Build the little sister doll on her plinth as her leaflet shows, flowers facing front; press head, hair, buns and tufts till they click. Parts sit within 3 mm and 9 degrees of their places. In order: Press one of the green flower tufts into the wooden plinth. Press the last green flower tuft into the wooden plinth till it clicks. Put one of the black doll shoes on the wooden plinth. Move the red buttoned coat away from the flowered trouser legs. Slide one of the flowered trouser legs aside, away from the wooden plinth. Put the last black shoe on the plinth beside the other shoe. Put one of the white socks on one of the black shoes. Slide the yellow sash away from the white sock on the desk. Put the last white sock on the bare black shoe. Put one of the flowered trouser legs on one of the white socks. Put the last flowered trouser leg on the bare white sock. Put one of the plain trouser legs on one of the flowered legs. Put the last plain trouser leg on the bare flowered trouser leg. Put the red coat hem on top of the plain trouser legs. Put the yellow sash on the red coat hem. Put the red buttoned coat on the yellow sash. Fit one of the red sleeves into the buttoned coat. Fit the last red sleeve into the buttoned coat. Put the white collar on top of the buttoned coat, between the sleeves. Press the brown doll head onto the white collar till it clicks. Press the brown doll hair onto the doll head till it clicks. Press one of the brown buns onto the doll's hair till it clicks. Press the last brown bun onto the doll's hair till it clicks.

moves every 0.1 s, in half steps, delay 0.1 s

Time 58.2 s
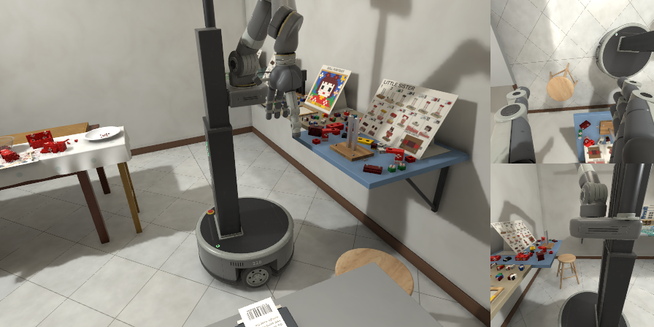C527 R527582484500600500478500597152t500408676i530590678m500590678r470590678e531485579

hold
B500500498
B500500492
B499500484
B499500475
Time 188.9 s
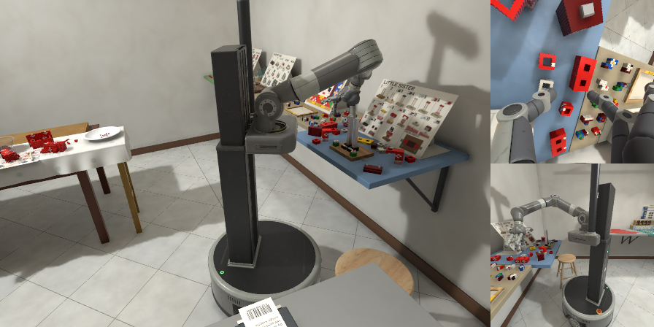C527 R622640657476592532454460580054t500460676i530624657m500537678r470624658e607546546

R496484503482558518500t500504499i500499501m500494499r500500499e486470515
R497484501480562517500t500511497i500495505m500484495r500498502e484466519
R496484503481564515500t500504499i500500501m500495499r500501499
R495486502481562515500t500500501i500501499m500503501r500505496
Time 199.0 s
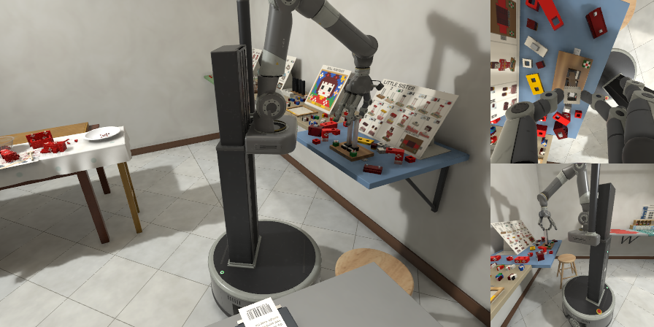C527 R618613578500600500414499448027t500473675i530594677m500524677r470599675e536493561

R500500500500516500500
R500502500500512500500
R500502500500510500500
R500500500500510500500
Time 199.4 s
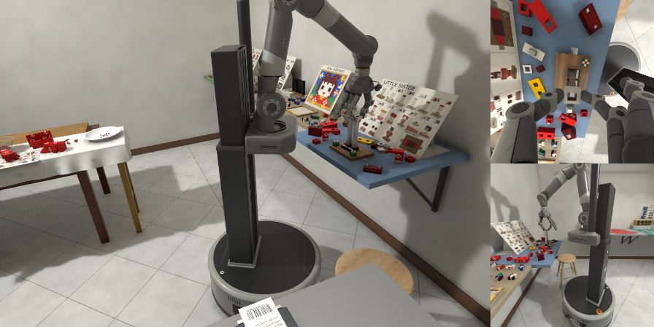C527 R618614579500600500409499459027t500473675i530594677m500524678r470599675e536493561

R498500499500510500500
hold
R501502498500502500500
hold
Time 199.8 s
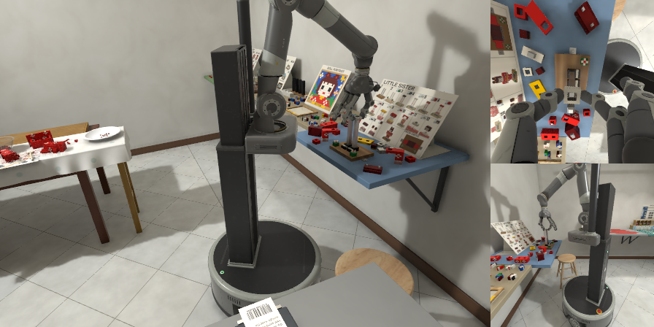C527 R618614578500600500407499464027t500473675i530594677m500524678r470599675e536493561

R500504500
hold
R500506500
R500524500
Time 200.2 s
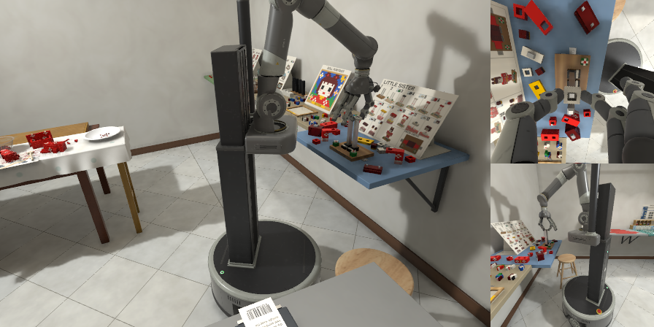C527 R618614578500600500407499464027t500473675i530594677m500524678r470599675e536493561

R500546500
R500558500
R500560500503500499500
R499550497513502504500
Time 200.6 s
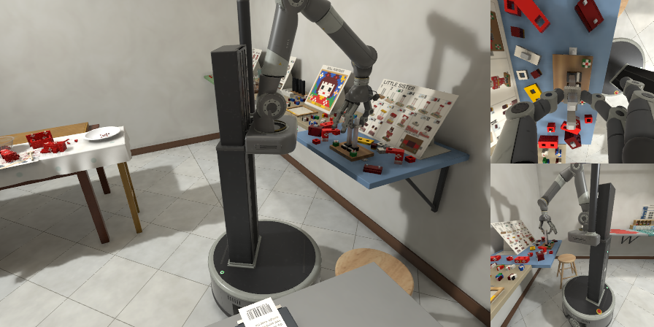C527 R618625579499600500407499464027t500473675i530594677m500524678r470599675e542494561

R501538494524502510500
R504532493530500511500
R503530495532500511500e546516460
R503528495532500511500
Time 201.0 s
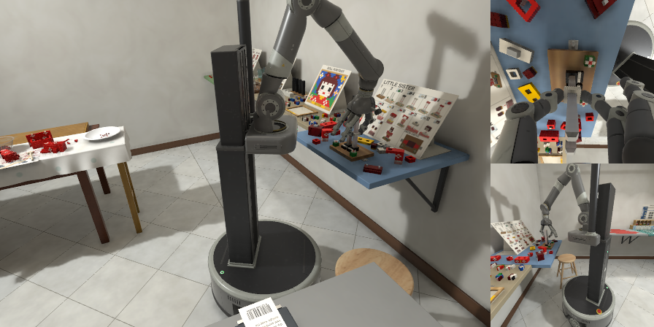C527 R618633578492598518407499464027t500473675i530594677m500524677r470599675e552496558

R501530494532500511500
R503532495529500510500
R502534496523500507500
R501534498513500504500
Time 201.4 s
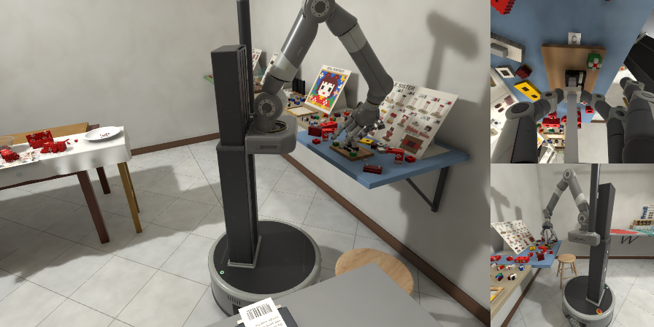C527 R618640577485591538407499464027t500473675i530594677m500524677r470599675e563502548

R500532500
R500526500
R500518500
hold
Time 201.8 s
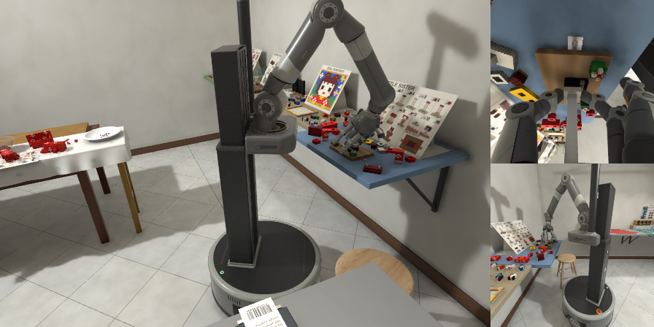C527 R618647577483589542407499464027t500473675i530594677m500524677r470599675e570506544

hold
hold
hold
Rt500504499m500494498
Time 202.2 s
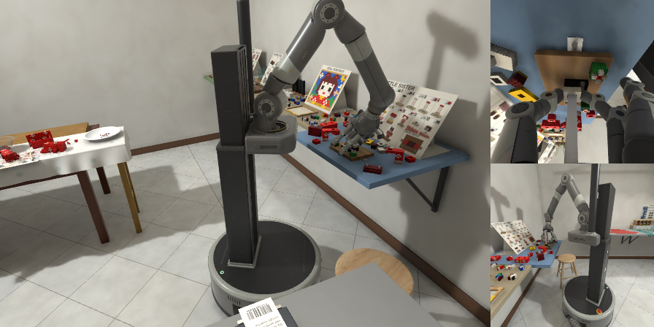C527 R618647577483589542407499464027t500473675i530594677m500524677r470599675e570507544

Rt500501500m500498500
Rt500499500m500501500
Rt500498500m500502500
Rt500497500m500503500
